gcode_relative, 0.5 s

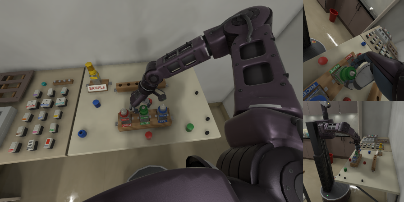R 405 -77 142, 0 -21 -98, -1 98 -21, 43, tips 13 12 105, 20 67 106, 6 67 105, -8 33 55, -18 33 50. Base. Head -19 58. Camera 117 -24 660, 51 -17 -84, -32 -95 0

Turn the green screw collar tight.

G91 G1 X-1.0 Y-1.5 Z0.1 A-0.2 B0.2 C56.6 S43.1
